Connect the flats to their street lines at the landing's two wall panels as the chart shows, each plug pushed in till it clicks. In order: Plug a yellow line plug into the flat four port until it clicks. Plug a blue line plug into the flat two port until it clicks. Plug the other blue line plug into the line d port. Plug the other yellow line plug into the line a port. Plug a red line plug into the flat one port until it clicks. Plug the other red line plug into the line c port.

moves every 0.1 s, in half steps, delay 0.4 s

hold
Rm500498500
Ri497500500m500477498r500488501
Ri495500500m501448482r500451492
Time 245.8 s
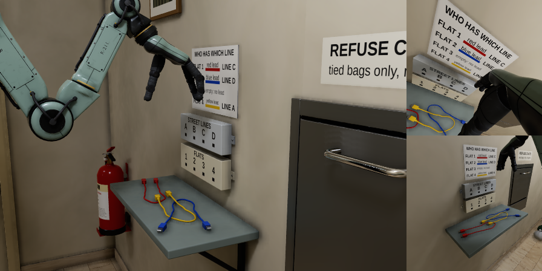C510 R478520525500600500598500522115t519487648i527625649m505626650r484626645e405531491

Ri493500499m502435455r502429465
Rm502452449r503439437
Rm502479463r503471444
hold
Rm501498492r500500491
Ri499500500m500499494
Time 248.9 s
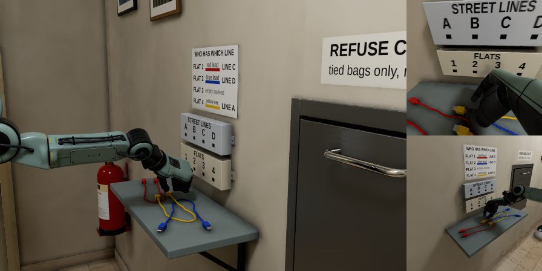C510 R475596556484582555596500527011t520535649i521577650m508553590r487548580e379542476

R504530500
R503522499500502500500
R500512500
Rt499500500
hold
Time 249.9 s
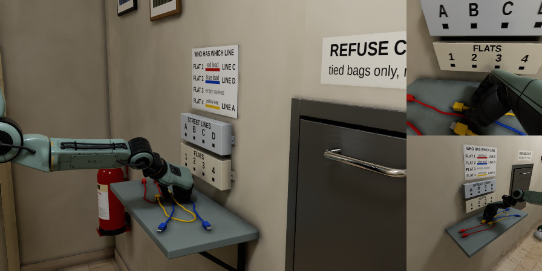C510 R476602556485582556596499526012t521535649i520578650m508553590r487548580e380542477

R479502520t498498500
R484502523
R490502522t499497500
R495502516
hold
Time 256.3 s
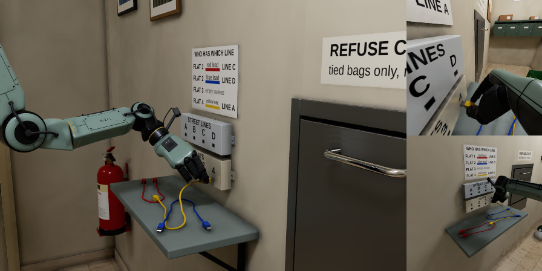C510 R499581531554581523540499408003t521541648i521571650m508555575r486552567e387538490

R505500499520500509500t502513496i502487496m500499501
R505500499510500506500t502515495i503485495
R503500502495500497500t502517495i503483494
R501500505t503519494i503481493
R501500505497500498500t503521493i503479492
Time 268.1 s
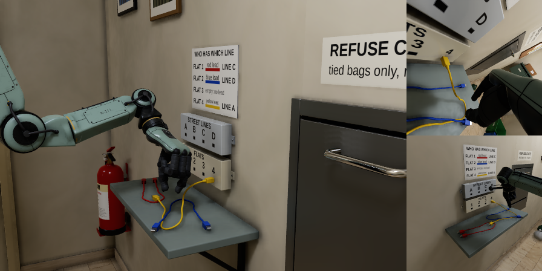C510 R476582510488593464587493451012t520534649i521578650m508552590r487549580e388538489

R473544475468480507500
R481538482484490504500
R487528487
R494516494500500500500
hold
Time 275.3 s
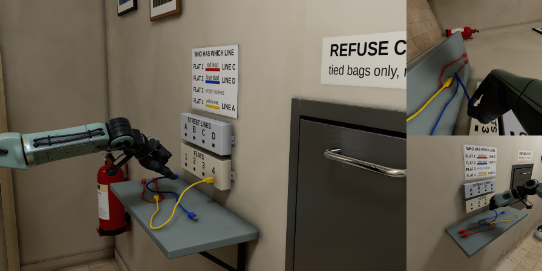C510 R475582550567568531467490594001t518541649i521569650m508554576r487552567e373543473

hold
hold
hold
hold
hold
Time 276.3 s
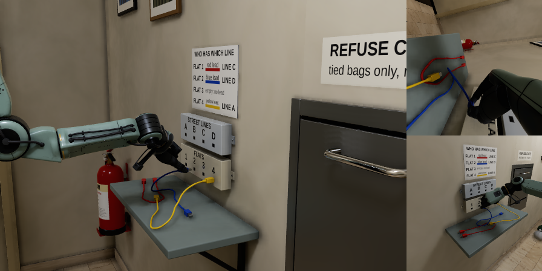C510 R481581561562568538456490589001t518541649i521569650m508554576r487552567e384541478

R505496503
R506494501
R506500501
R507506504498500499500
R507504504493500496500
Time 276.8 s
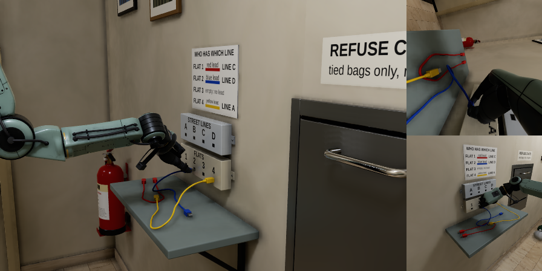C510 R484582562563569537457491590001t518541649i521569650m508554576r487552567e386540479

R509498505491500495500
R510498503505502503500
R512500503518502508500
R512502503510500503500
R511498504496500495500
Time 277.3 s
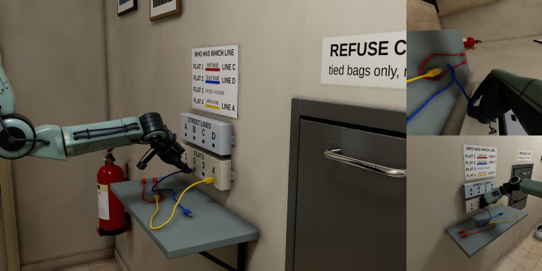C510 R484582562564569535457495590001t518541649i521569650m508554576r487552567e387540480

R510500506493500496500
hold
hold
hold
R506500501
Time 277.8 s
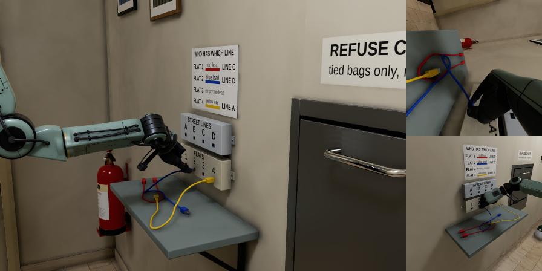C510 R484581562562569537457491590002t519541649i522569650m508554576r487552567e387540480

R500500500
R495500497
R491500495
hold
hold
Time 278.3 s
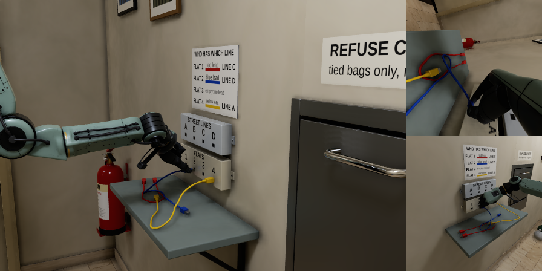C510 R484581562562569537457491590002t518541649i521569650m508554576r487552567e387540479

hold
hold
hold
hold
R502498501500502500500
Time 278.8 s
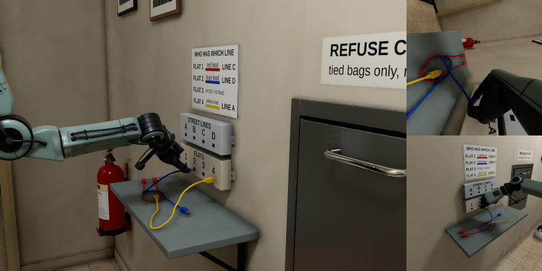C510 R483581561563569537457491590001t518541649i521569650m508554576r487552567e385540479

R505498503
R507496504499502502500
R506496501
R504496500
R503496502
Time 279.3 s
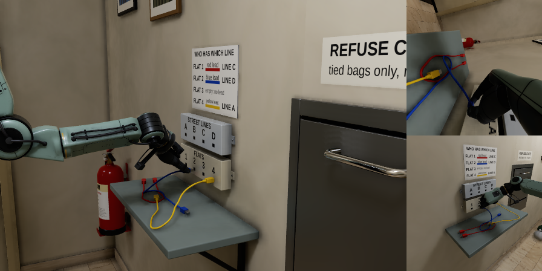C510 R483581561563569536458491590001t518541649i521569650m508554576r487552567e386540479

R502500501
R502504501
R502506501
R503506502498500499500
R503504502495500497500
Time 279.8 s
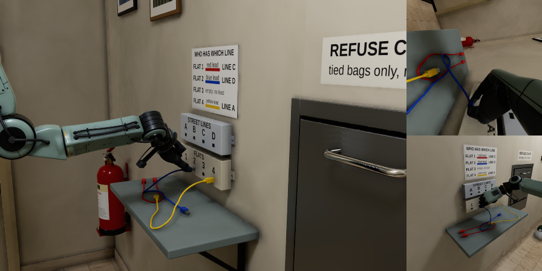C510 R484581562563570535458491591001t518541649i522569650m508554576r487552567e387540480

R504498505490500494500
R503498506485500494500
R504500505487500495500
R506502501503500502500
R505502499520500509500
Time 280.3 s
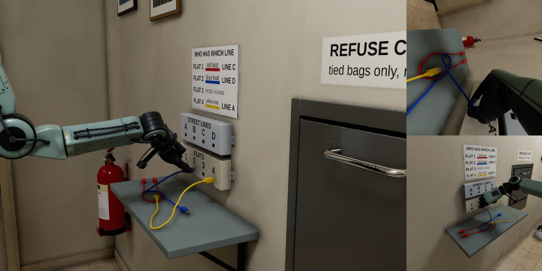C510 R485582562564569533458495591001t518541649i522569650m508554576r487552567e387540480

R508502495527500514500
R509502496525500512500
R506502501504500500500
R503502506484500491500
R503500506485500494500
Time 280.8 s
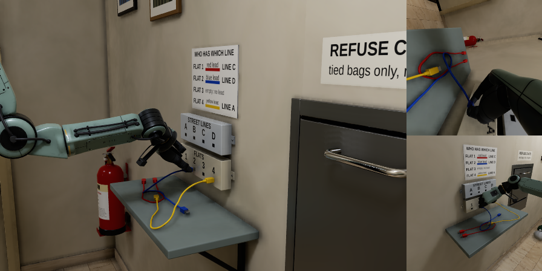C510 R485581562562569536458491590002t519541649i522569650m508554576r487552567e387540480

hold
hold
hold
R503502502498500499500
R505502503495500497500t505530488i505473488
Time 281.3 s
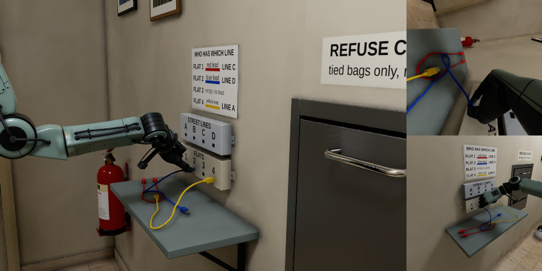C510 R485581562563569536458491590002t518541649i522569650m508554576r487552567e387540480

R508502507493500496500t505532487i506471487
R513502505502500501500
R516500505511500504500i505471487
R519502507
R523504509498500499500
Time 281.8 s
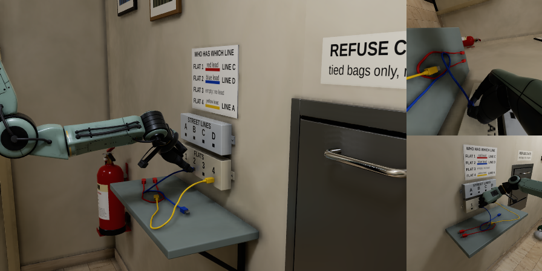C510 R486581562564569534458494591001t518541649i522569650m508554576r487552567e388540481

R523504509
R520502505
R519506507
R518508508
R519508511
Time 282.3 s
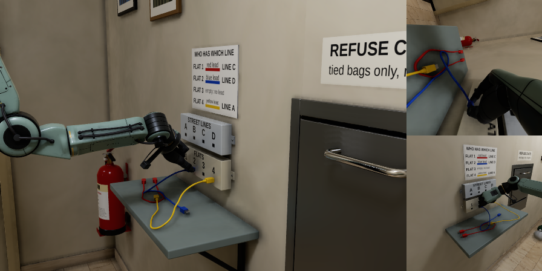C510 R487581563562569536458491590001t519542649i523570650m508554576r487552567e390539481

R517506515
R518502513
R519500511
R521500508
R522500506
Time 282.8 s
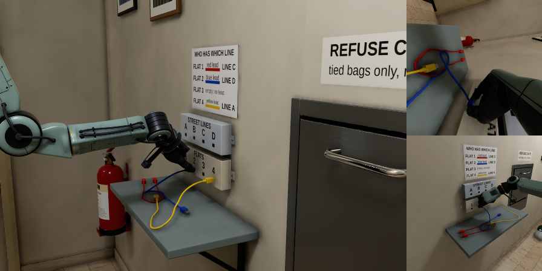C510 R487581563562569536458491590001t520542649i523569650m508554576r487552567e391539481

R521502508
R520504509
hold
hold
R510504503
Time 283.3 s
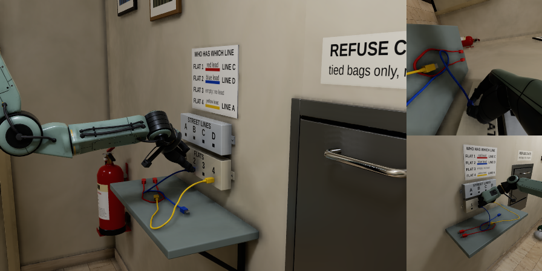C510 R487581563562570536458491590001t520542649i523569650m508554576r487552567e391539481

R500502500
R497502498
R495500497
hold
R497500498
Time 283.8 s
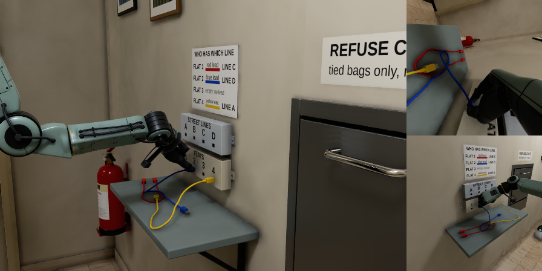C510 R487581563563569536458491590001t519542649i523570650m508554576r487552567e389539481

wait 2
Rt503516495i502484494
R498498499t501500500i500499500
Rt500499500i500501500
hold
Rt500500499i500500499
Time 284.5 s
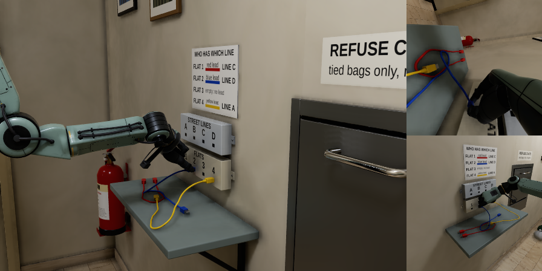C510 R487581563563569536458491590001t518541649i523570650m508554576r487552567e389539480

Ri500501500
Rt500496500i499504500m500500501r500500501
Rt501492500i499508499m500499506r500498506
Ri498507499m500499507r500497508
Rt501496500i499504500m500499505r500497508
R498498499m500500508r500499506
R489488491r500500504
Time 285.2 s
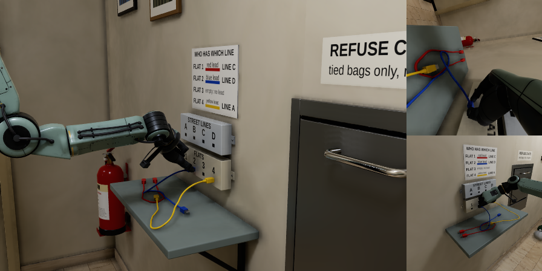C510 R487581563563569536458491590009t518536648i522576650m508553577r487551569e389539480

R476478481498504499500t500501500m499500506r500500503
R467476465500516500500
R465478454500532500500
R476492458501542498500
R487504471501548498500
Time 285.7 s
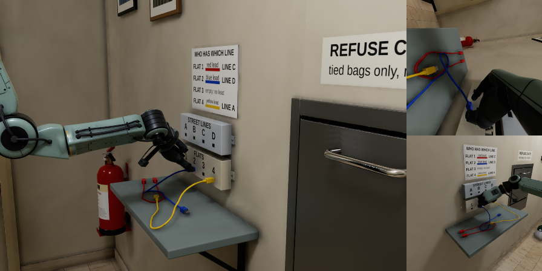C510 R484579561563569535459492591015t519532648i521580650m508552588r487548579e385540479

R496508479501546498500
R499508486499540497500
R500508488499536497500
R498508487501534498500
R500510488501534498500
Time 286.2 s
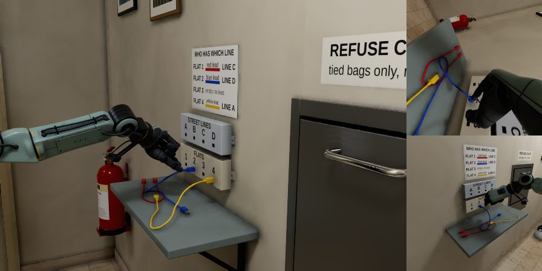C510 R479577550572569509496491600014t519533648i521580650m508552589r487548579e368543472

R502512489499534497500
R502512489499532497500
R502512489499534497500
R503514488498536499500
R505514487500538500500
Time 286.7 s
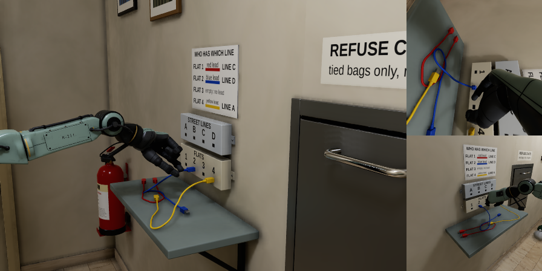C510 R479579545571568484529491595014t519533648i521580650m508552589r487548579e365544471

R506518485500542500500
R508526482498548499500
R509532480499550497500
R509536477499544497500
R507538476498534499500
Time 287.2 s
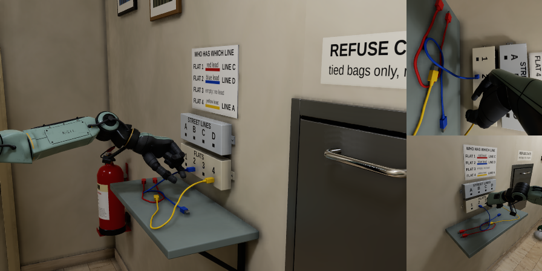C510 R480584540562568460561491579014t519533648i521580650m508552589r487548579e368543475

R504534481
R500526488499504502500
hold
R501502498
R500500500
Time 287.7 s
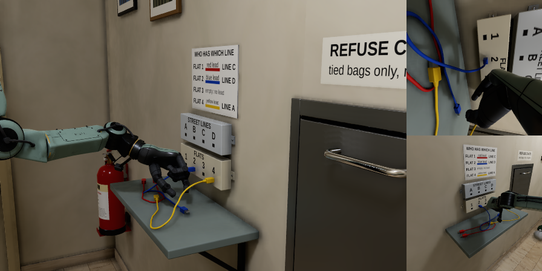C510 R481593533546566441584490554014t519533648i521580650m508552589r487548579e375542484

hold
hold
R506508494500502500500
R509518489500504500500
R509526489500504500500
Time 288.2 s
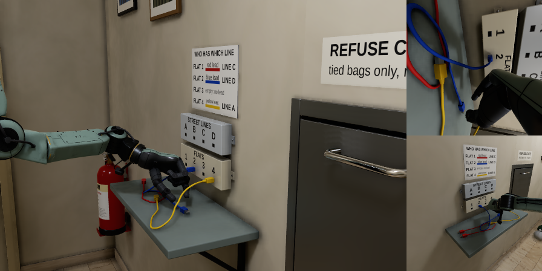C510 R481595533545567441584490553014t519533648i521580650m508552589r487548579e375542484

R507530492
R503526495500502500500
R501518498
R500508500
R500502500
